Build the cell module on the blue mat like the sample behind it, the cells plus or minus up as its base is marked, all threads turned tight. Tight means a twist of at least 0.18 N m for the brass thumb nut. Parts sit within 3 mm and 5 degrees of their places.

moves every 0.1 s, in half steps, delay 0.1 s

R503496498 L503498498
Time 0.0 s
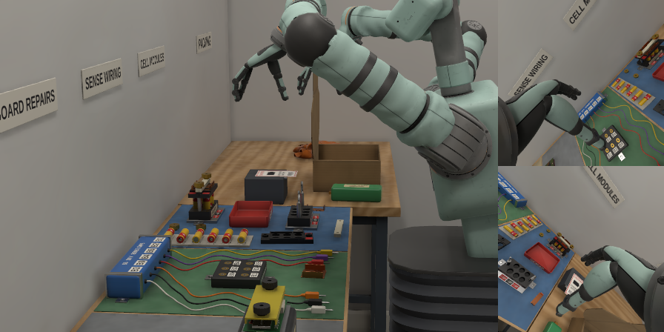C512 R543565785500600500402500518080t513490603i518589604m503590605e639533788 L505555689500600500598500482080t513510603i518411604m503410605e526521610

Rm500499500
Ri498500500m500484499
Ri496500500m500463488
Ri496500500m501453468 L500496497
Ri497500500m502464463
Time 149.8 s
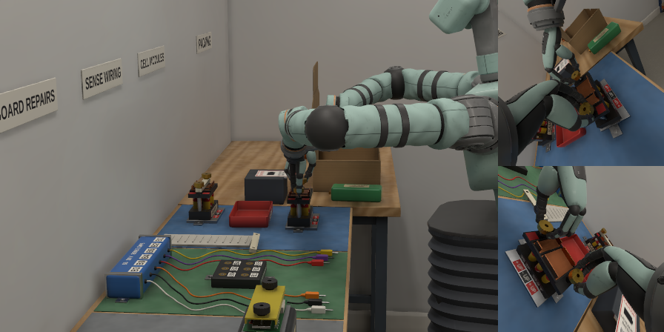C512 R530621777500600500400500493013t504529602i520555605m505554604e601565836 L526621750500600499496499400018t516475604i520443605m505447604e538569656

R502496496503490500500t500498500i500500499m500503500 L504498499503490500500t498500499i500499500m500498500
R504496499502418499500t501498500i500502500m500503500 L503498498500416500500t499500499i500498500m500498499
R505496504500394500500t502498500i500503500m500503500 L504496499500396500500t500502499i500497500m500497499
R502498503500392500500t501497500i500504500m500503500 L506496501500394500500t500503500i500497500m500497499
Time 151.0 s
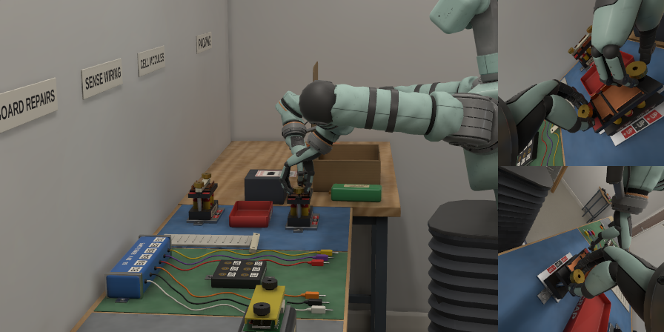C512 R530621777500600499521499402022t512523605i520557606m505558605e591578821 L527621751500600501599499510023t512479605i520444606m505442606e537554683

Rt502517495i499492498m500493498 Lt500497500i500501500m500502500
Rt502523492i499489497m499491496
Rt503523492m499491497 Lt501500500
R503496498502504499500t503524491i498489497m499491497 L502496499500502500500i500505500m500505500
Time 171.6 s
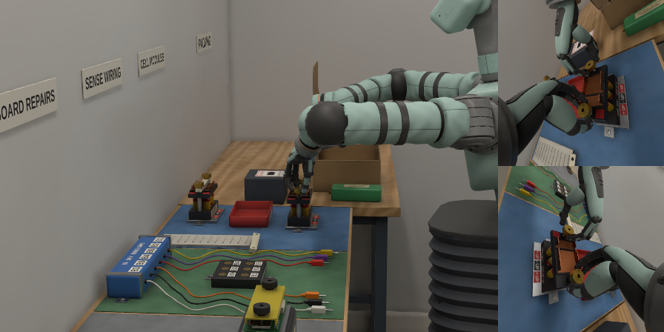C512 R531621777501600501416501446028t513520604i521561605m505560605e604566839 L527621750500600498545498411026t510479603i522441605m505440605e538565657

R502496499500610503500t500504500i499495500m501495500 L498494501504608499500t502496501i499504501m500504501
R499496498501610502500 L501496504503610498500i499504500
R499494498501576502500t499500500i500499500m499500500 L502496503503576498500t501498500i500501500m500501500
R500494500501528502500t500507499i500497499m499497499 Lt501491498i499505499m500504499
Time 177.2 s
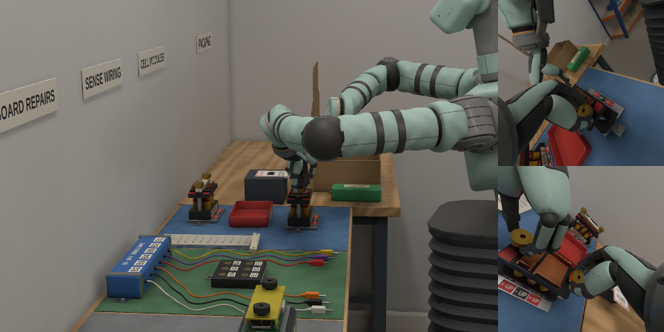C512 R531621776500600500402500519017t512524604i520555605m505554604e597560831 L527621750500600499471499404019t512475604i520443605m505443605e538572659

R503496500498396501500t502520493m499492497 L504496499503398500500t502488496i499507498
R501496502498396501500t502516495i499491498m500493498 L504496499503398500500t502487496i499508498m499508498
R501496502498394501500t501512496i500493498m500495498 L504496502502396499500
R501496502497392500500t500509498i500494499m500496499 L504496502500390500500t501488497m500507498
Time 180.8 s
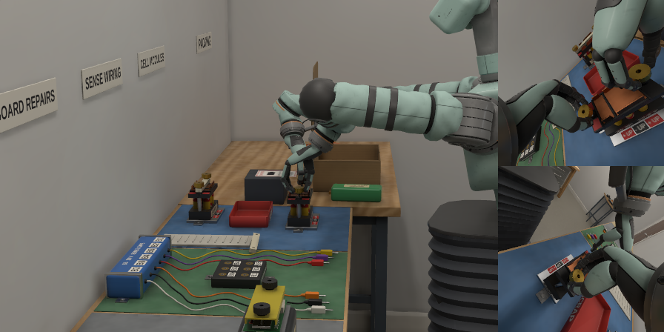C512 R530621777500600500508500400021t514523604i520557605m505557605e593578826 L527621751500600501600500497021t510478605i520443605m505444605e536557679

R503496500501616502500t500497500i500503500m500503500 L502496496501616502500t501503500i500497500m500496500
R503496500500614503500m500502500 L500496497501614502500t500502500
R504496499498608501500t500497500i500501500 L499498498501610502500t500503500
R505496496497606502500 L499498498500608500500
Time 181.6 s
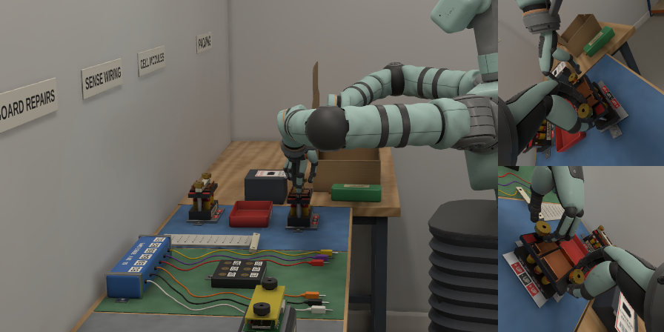C512 R531621777501600500400501500026t513520604i520559605m505559605e600562834 L527621750500600499489499401026t512480605i520441605m506440605e538569657

R502494499502538503500t501507498i499497499m500498499 L504496502504538499500t500494498i500503499m500502499
R504496499500480500500t502516496i499493498m499494498e507502510 L504496499500478500500t501486496i499507498m499505498
R507498500500424497500t503525491i499489496m499489496 L503496498498422501500t502483494i499509497m499507497
R506496501500396500500t503524491i499490497m500491497 L504496499498396501500t502485495
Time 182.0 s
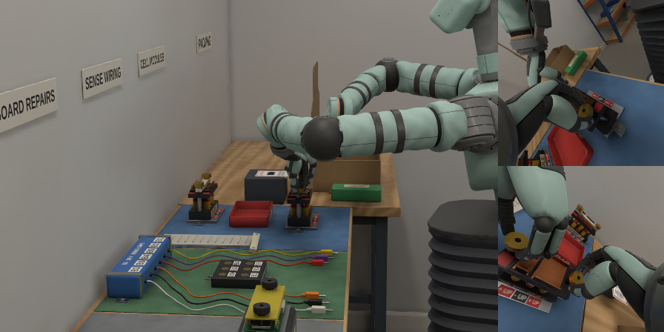C512 R530621776500600500402500521018t513524604i520555605m505555604e598561832 L527621750500600500470500405018t512475604i520443605m505444605e538570658

R502496503498394501500t502522492i498488497m500491497 L504496499500396500500t503484495i498510497m500507497
R501496502498396501500t501519493i498488497 L506496501503398500500t503482494i498511497m500508497
R501496502500396500500t501516494i498490497m500492497 L504496502503396500500
R501496502500392500500t500512496i499492498m500495498 L503496500502394499500t503483494i498510497m500507497
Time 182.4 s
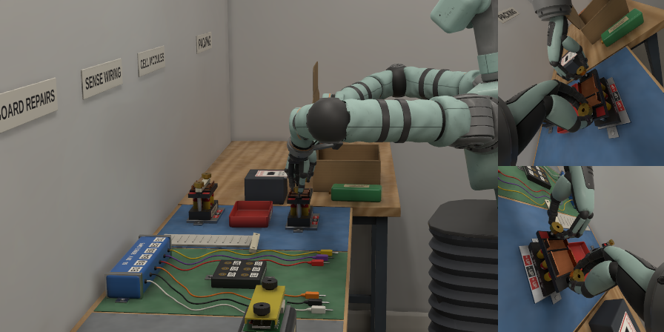C512 R531621777500600501411501454017t513526604i520556605m505555604e604565838 L527621750500600499537499407017t512474604i520444605m505445604e539563656

R501498502497388500500t499508498i499494499m500497499 L503496500500390500500t503485495i498509498m500506498
R501498502497386500500t499505499i500496499m500498499 L502496503498384501500t502490497i499506499m500504499
R502496499497384500500t500502500i500499500m500499500 L500496503498384501500t500497499i500502500m500501500
R500496497497406500500t501500500i500500499m500499500e446524421 L498496501500406503500t499500500i500499500m500499500
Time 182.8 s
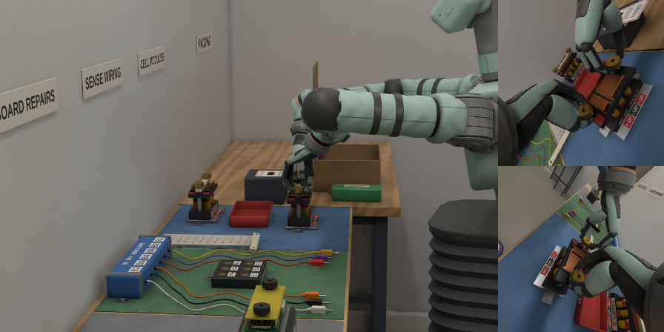C512 R530621777500600501476501403018t513526604i520557606m505556604e598575833 L527621750501600500594499466017t512474604i520444605m505445604e536559670

R502498499500490500500t501499500i500501500m500501500 L503496500498490501500t500500499i500498500m500498500
R503498500503576500500t500499500i500502500m500502500 L504496499500574500500t501500500i500497500m500497500e496532431
R504496499503612500500t500498500i499502500m500503500e556494573 L503496498500610500500t502500500i500497500m500497500
R504494499501616502500t500497500i499503500m500503500 L502496496500616500500t501501500
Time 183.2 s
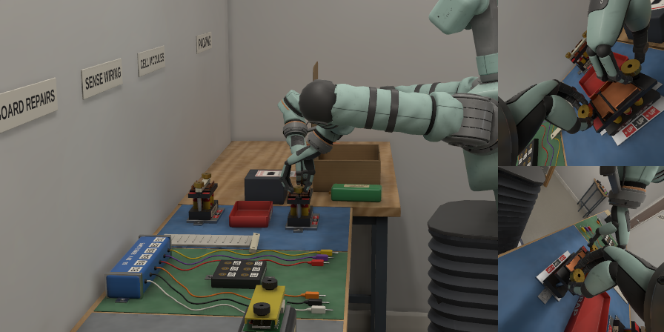C512 R530621777501600501476501403022t513524604i520559605m505558605e600577834 L527621751500600500594500467023t512478604i520442605m505443604e536560668

R504496499500614503500 L502496496500616500500m500499500
R503498498497610502500i500501500 L500498497502614499500t500502500
R503496498497606502500t500498500m500499500 L499498498502608499500t500502500
R502496499498604501500t499501500i500499500m501500500 L497496500503604500500t500501501i500501500m501499501e500542493
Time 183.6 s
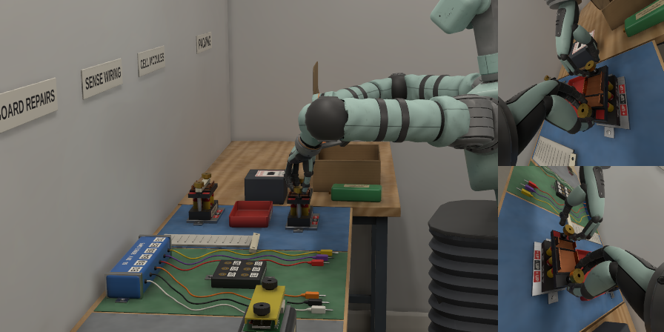C512 R531621777501600501411501454027t513521604i520561605m505560605e603568839 L527621750500600498536498407025t512479604i520440605m505441604e538564656

R500496497500606500500t499503500i500495500m501496500 L498496501503606500500t500497501i500504500m501503501
R499496498500610500500 L500496503503610498500
R500494500501580502500t500501500i500499500m500501500 L502494503504580499500t501498500i500501500m500501500
R502496499501534502500t501507498i500498499m500499499 L504496502503534500500t501492498i499503499m500502499
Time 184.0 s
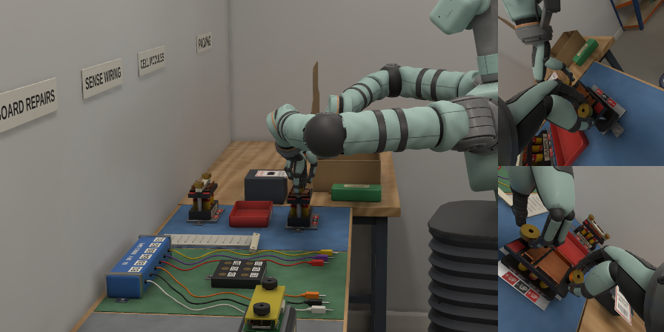C512 R530621777500600499403501524023t512522604i520557605m506557605e597563831 L527621750500600499466499406022t512478605i520443605m506443605e537572660

Rt503517495i499494498m499495498 Lt501487496i499505498m500504498
R503496500t504526491i499489497m499489497
Rm499491497 L503496500500498500500t502485495i499507498m499505498
R501496502500466500500t504524491i499490497m500491497 L503496500500464500500t503484495m499506498
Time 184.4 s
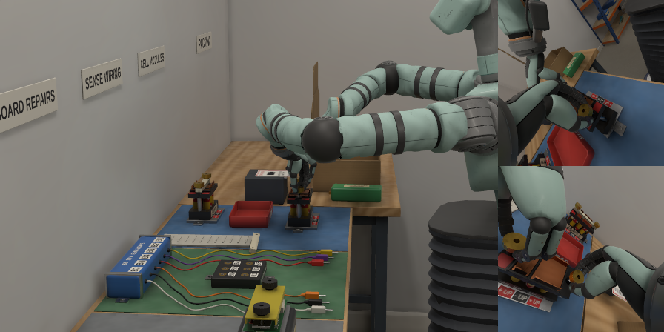C512 R531621776499600500407500538018t511524604i519555605m505555604e595561828 L527621750500600501452500412018t512475604i520444605m506444604e537574662

R503496500500418497500t503523492i499491497m500493497 L503496500497416500500t503484494i499508498
R504496502502394499500t502520493i499493498m500494498 L504496499500394500500t503483494i499509498m500507498
R502498503498390501500t502516495i499495499m500495499 L504496499503392500500i499510498
R501498502497390500500t501511497i499496499m500496499 L504496499502394499500t502484495
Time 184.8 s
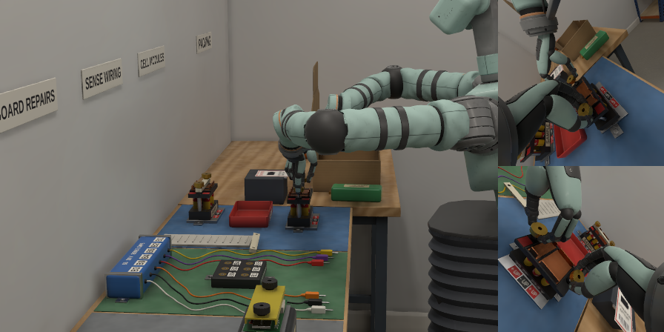C512 R531621777501600501402501478017t512525604i520555605m505555604e603568838 L527621750500600499512499401017t513474604i520444605m505445604e539565655

R501498502497392500500t501508498i499496499m500497499 L504496502500392500500t502485495i499509498m500506498
R500498500498390501500t500505499i500497500m500499500 L504496502500388500500t502489497i499506499m500504499
R500498500498386501500t500504499i500497499 L501496502500384500500t502492498i499504499m500503499
R502498499497384500500t500503500i500498500 L501496502500384500500t501495499i500503499m500502499
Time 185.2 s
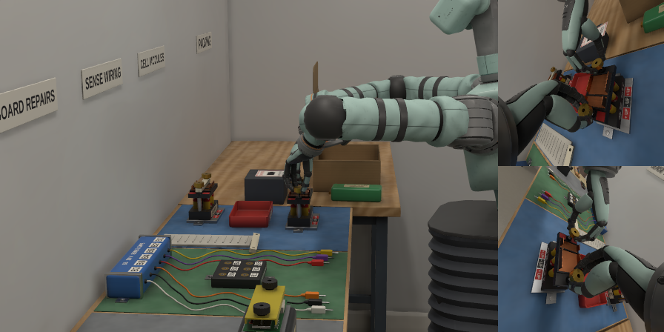C512 R530621777500600501451501413018t513525604i520557605m505555604e600576835 L527621750501600500582499442017t512475604i520444605m505445605e537561666

R503496498499382498500t500501500i500499500m500499500 L501496502498384501500t500499500i500501500m500501500
R503496498500428500500t500499500i500501500m500501500 L500496500497428502500t500500499i500499500m500499500
R504496499501522502500t500498500m500502500 L502496499497520502500t501500499i500498500m500498500
R504496499503590500500t500498500i500502500m500503500 L504496499498590501500t501500499i500497500m500497500
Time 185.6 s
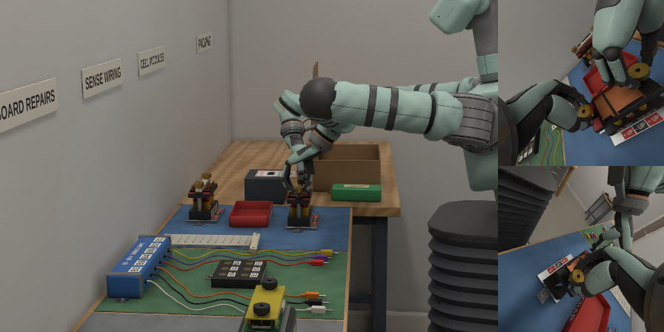C512 R530621777500600500509500400020t513524605i520558606m505556605e595578827 L527621751500600501600500499021t510478604i520444605m505444605e536557677

R504496499501614502500t500497500i500503500m500503500e553474568 L503496498498614501500t501501500i500496500m500497500
R503496500498616501500i499503500m500503500 L502498496498614501500t500502500m500496500
R503496500498610501500m500501500 L499498496500612500500t500503500
R503498498498606501500t500497500 L498498497500610500500t501503500m500499500
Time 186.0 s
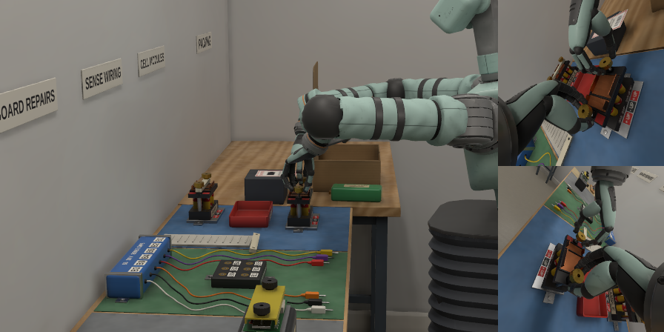C512 R530621777500600501440501420026t512521604i520560605m505559605e603573838 L528620751501600500575499433025t512478604i520441605m505441605e537563662

R502496496498606501500i500499500 L496498498503606500500
R502496496498606501500t500503500i501497500m501498500 L497498500503606500500t501498501i500502500m500502501
R502496499500610500500i501495500m501496500 L498496501500610500500t501497501i500505500m500504501
R500496500501608502500t500501500i500499500m501500500 L500496503502606499500t500496500
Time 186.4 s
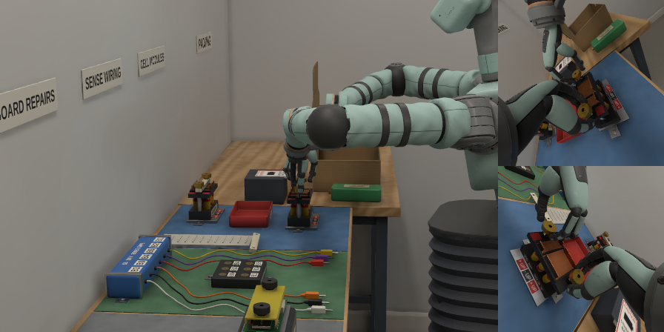C512 R531621777501600500401501487028t512519604i520560605m505559605e601563836 L527621750500600499502499400028t512481604i520440605m505440605e538567656

R500494500502568503500t501507498i499496499m500497499 L502496503504568499500i500501500m500502500
R502494499501516502500t502516496i499493498m499494498 L506496501503516500500t501490497i499505498m500504498
R504496499500456500500t503525491i499489496m499489496 L504496499498454501500t502483495i499508498m500507497
R506496501500408497500t503525491i499490497 L503496498497408500500t501489497i499506499m500505498
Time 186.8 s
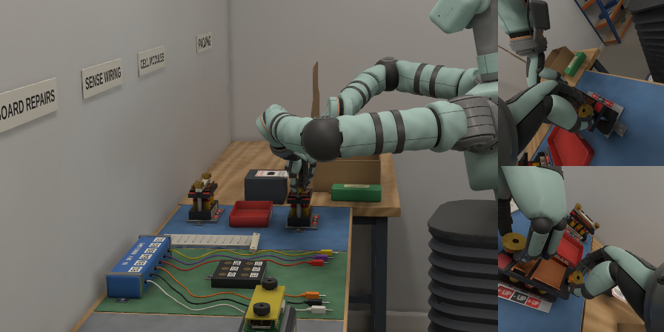C512 R530621776500600500407500536020t512523604i519555605m505556604e595559828 L527621751500600501455501411020t513476604i520443605m505444605e537573662

R504496502500392500500m500491497 L504496499500394500500t502488496i499507498m500505498
R502496503498394501500t501520493m500491497 L504496499501396502500t503487496i498509498m500506498
R502496503498396501500t501518493m500492497 L504496499501398502500t503486495i499509497
R500498503498394501500t500515495i499493498m500493498 L504496502502396499500t504483495i498511497m500508497
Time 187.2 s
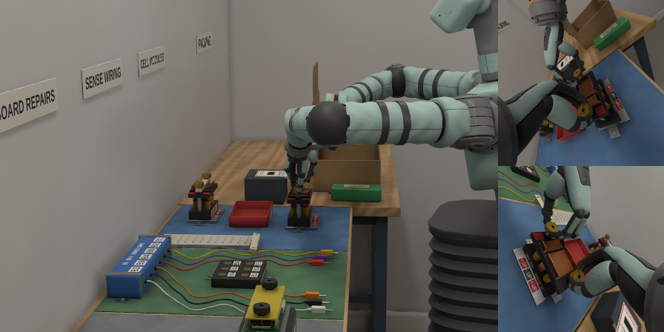C512 R531621777501600501411501455017t514526604i520555605m505555604e604567839 L527621750500600499535499406017t511474603i520443605m505445604e538563656

R500498503498392501500t499510497i499495499m500495499 L504494502502390499500t504485495
R501496502497388500500t498508498i499496499m500496499 L504496502501386502500t504486496i498510498m500507498
R500498500497384500500t499504499i500497499m500498499 L502496503500384503500t502493498i499505499m500503499
R502498499497382500500t500501500i500499500m500499500 L500496503498384501500t499500500i501500500m500499500e501454616
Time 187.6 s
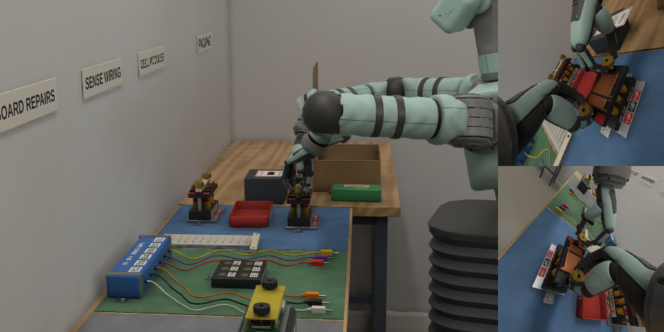C512 R530620777500600501462501407018t514525604i520556605m505556605e600574835 L527621750501600500589499454016t512474604i520444605m505445604e537560667

R503496498498434501500t501500500i500501500m500501500 L501494502500436503500t500500499i501499500
R502496499500530500500t500499500m500501500 L503494500500530503500t501500500i500497500m500498500
R503496500503596500500t500498500i500502500m500502500 L504496499500594500500t502500500i500497500m500497500
R504496499501614502500t500497500i500502500m500502500e553470568 L503496498501612502500t501501500i500496500m500497500
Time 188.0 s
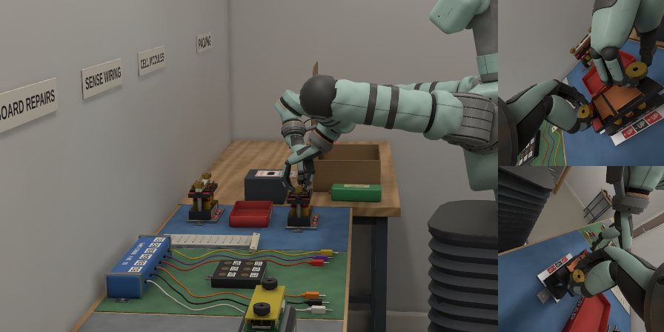C512 R530621777500600500499500400021t514524604i520557605m505558605e595577828 L527621751501600500599499488021t510477604i521443605m505444604e537556677

R503496500498614501500i500502500m500502500 L500496497501614502500i500498500m500498500
R502496499497610502500 L500496497501612502500
R503498498498606501500t500498500m500500499 L499498498501608502500t500502500
R503496498498602501500t499497500m500500499 L499498498503602500500t500503500
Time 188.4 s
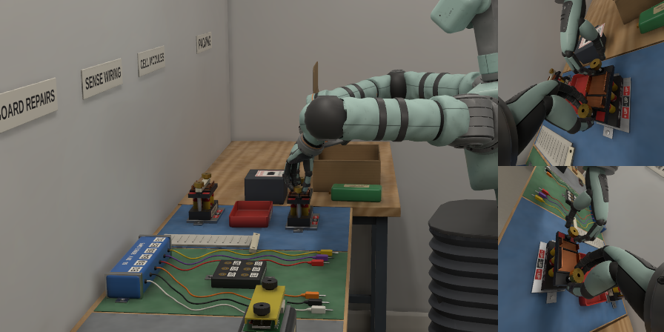C512 R531621777501600501418501443026t514521604i520560605m505560605e603564838 L528621750500600499548499412025t512478604i520440605m505441605e538564656

R502496499498602501500t499502500i500498500m500498500 L498496501502602499500t501499501i500503500m500502501e497546502
R500496497498608501500t499503500i500496500m500497501 L500496503502608499500i500505500m500504501
R499496498501606502500i500496500 L501496502502606499500t501501500i499500500m500499500
R500494500501568502500i500499500m500500501 L504494502503566500500t501494499i499503499m500502499
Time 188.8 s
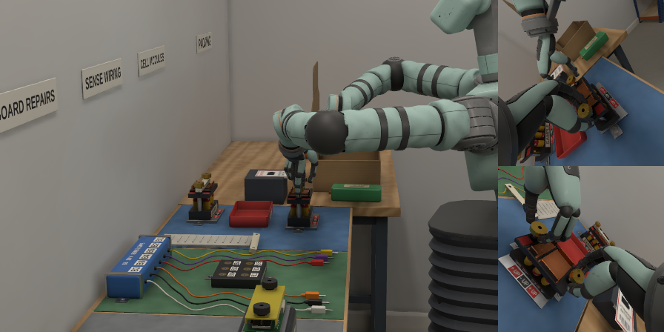C512 R531621777501600499400501509024t513522604i520558605m505558605e599559833 L527621750500600499481499402023t512478604i520442605m505442605e538571658

R502494499501524502500t501510498i499496499m500497499 L506496501503524500500t502486496i499507498m500506497
Rt502519494i499493498m500493497 Lt503477492i499512497m499512496
Rt503525491i499490497m499490495 Lt502480493m499509497
R501496502502492499500t503519494i499493498m500494498 L503498500498490501500t502479492i499510497m499509497
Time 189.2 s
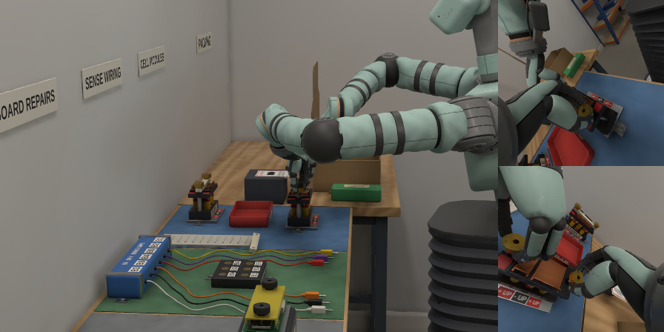C512 R530620776499600500407499538018t512524604i520555605m505555604e595556827 L527620750500600501452501412018t513475604i520445605m505445604e537574662

R501496502500452497500i499492498m500494498 L503498500498450501500m500509497
R503496500499408498500t502517495m500495499 L502498499498408501500t502481493i499508497m500508497
R504498502498392501500t502515495i499493498m500496499e543530555 L502496499500392500500t502484495i498507498m500507498
R501498502498392501500t501509497i499496499m500498499 L503498500502394499500t501488496i499506498m500505498
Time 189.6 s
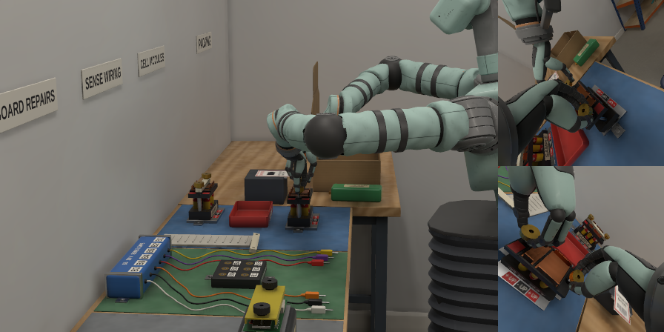C512 R531620776501600500400501503017t512525604i520555605m505554604e599560833 L527620750499600499487499401017t513474604i520445605m505445604e538570657

R501498502500394500500t501505498i499496499m500499499 L503498500502398499500t501489497i499505499
R500498500498398501500t501504499i500497499e502568506 L503498500502398499500t501491497i499504499m500504498
R500498500497396500500t501505499i500494499m500497500 L503498500500394500500
R501498502499388498500t500511497i499493498m500496499 L501498502500388500500t501490497i499506499m500505499
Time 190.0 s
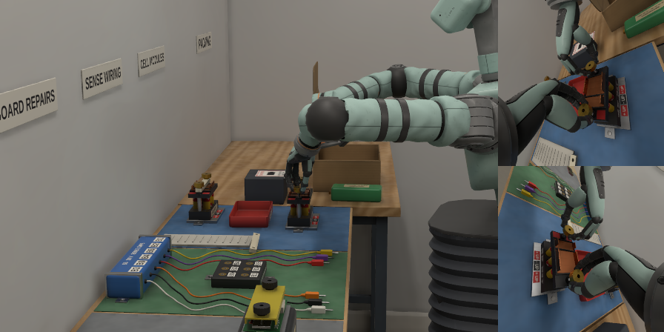C512 R530621777500600501428501430019t513525604i520556605m505555604e603568838 L527620750501600500562499421018t512475604i520444605m505444604e538563659

R502498499500384500500t500506498i499496499m500498499 L501496502500384500500t501495499i500503500m500503500
R503498498498384501500t500499500i499500500m500500499 L500496500498382501500t500499500i501500500m500500501
R503496498t500498500i500501500m500501500 L500496500498436501500t501500500i500498500m500499500
R503496500500530500500t500498500i500502500m500502500 L502496499498530501500t501500500i500497500m500498500
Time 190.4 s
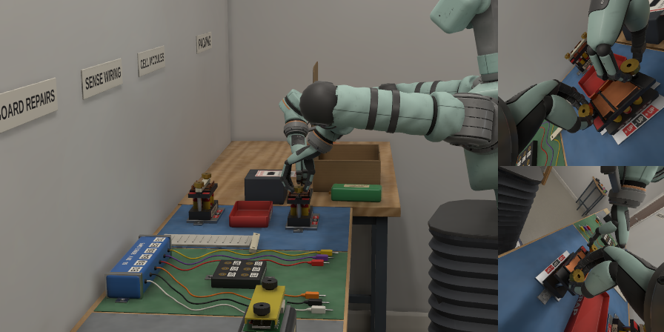C512 R530621777500600500507500400019t513525604i519557605m505556604e594577826 L527620751501600501600499496019t512477604i520445605m505444605e537556678

R504496499503596500500t500498500i500502500m500503500 L505498496500594500500t501500500i500496500m500497500
R504496499503616500500t500497500i500502500m500503500 L505496496500614500500t500501500m500497500
R504496499500614500500 L502496496500614500500i500499500m500499500
R503496498498610501500 L499498498500612500500t499502500
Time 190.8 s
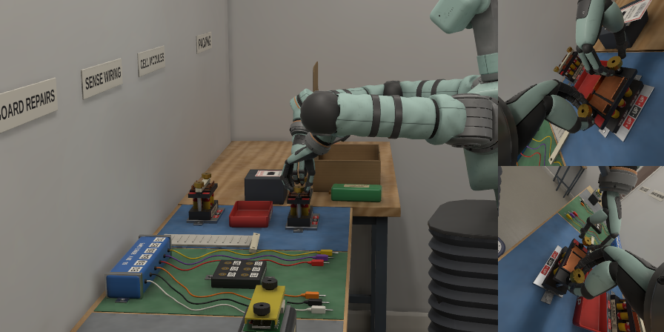C512 R530621777500600501457502410024t513522604i520559605m505559604e601574835 L528620751501600500586499449024t513478604i520441605m505441605e537562665

R503496498500606503500t500498500m500499500 L497498500501608502500
R503496498498604501500t500498500m500500501 L499496498503606500500t500502500m500499500
R502496499498606501500t500503500i500497500m500499501 L497496500502606499500t500497500i500502500m500502500
R500496500498612501500i500496500m500496500 L498496501502610499500t501497500i499501500m500501500
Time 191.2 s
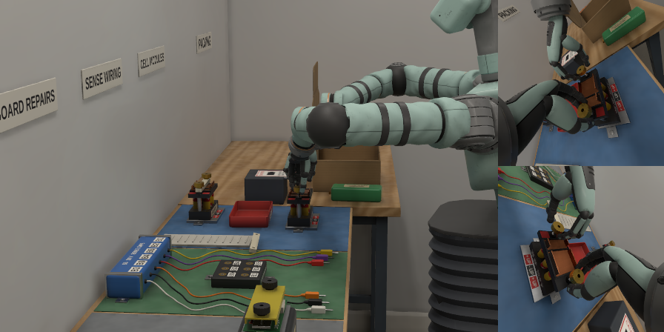C512 R531621777501600501405501469027t513520604i520560605m505559605e603563837 L527621750500600499520499402026t512480604i520441605m505441605e539566655

R499496498501604502500i500496500m500496500 L501496502503604498500t501489498i499505499m500505499
R502496499501562502500t500502500i500499500m500498500 L502494503504564499500t502480494i499509498m500509497
R503496500501510502500t502511498i500496499m500496499 L504494502503510500500t502477491i499512497m500511496
R504496499502450499500t503520494i499492498m500493497e520514530 L503496500498448501500
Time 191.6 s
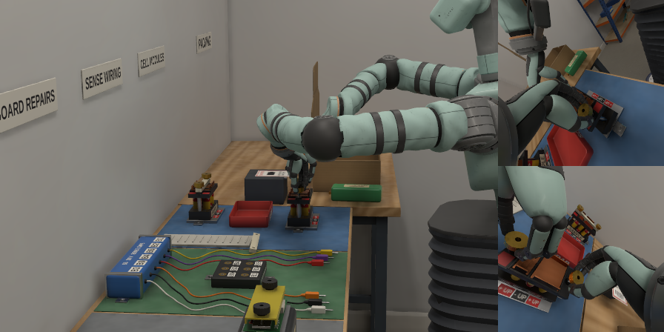C512 R530621777500600499407500536022t512521604i520556605m505556605e595557828 L527620750500600501453501411018t513475604i520443605m505444604e537573662

R506496501502406499500t503524491i499490497m500491496 L504496499498404501500i498512497m499510497
R505496504500394500500t502519494i499494498m500493497 L506496501500394500500t502481493i498511497m499509497
R502498503498396501500t500516495i499492498m500491497 L504496502502398499500t502485495i498509498m499508498
R500498503497396500500t500513496 L503496500500398500500t502488496i499507498m500505498
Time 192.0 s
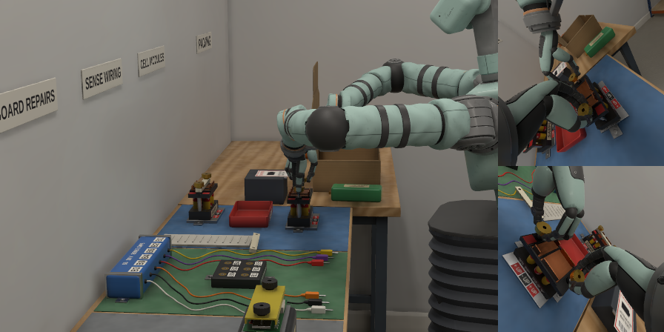C512 R531621776501600501404501471017t514526604i520555605m505556605e603563838 L527621750500600499519499402016t512474604i520444605m505445604e539564655

R500496503497394500500t499512497i499493498m500493498 L503496500500396500500t502492498i499504499m500503499
R500496503498390501500t499509497i499495498m500494498 L503496500500390500500t502495499i499503499m500502499
R501498502498386501500t498507498i500496499m500496499 L501496502500386500500t501497499i499502499m500501499
R500498500497384500500t499503499i500498500m500498499 L501496502501384502500t500498500i500501500m500501500
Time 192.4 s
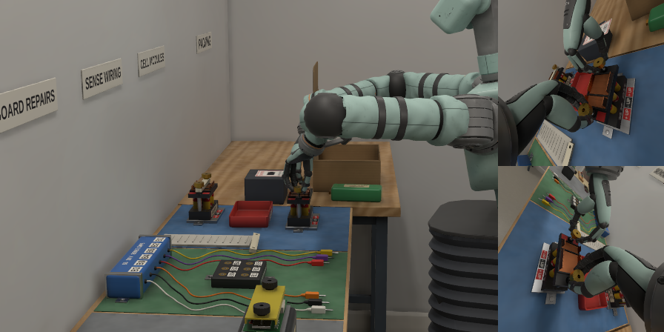C512 R530620777500600502455502411018t514525604i520556605m506555605e600573835 L527620750501600500584499446018t513475604i520444605m505445605e537560667

R502496499497384500500t501500500i500499500m500499500 L501496502498384501500t499499499m500500501e503454615
R503496498498444501500t500499500i499500500m500501500e467522449 L501496502498446501500t500499499i500499500m500499500
R502498499500540500500t500499500i500501500m500501500 L503496500498540501500t501500500i500498500m500498500
R503496500500598500500t500498500i500502500m500502500 L504496499500596500500t502500500i500496500m500497500
